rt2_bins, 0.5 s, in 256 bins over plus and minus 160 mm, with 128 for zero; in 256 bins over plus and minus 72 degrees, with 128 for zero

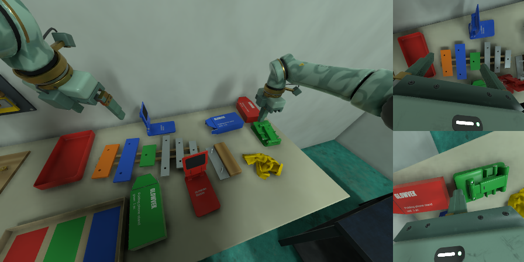R 657 -278 869, 0 -1 -100, -98 -21 1, 0. L 493 265 1028, 37 2 -93, -14 -99 -8, 110. Base. Camera 210 1 1238, 71 1 -71, 1 -100 0

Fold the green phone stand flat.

0 129 129 111 128 128 128 254 128 128 128 128 128 128 0 128 128 128
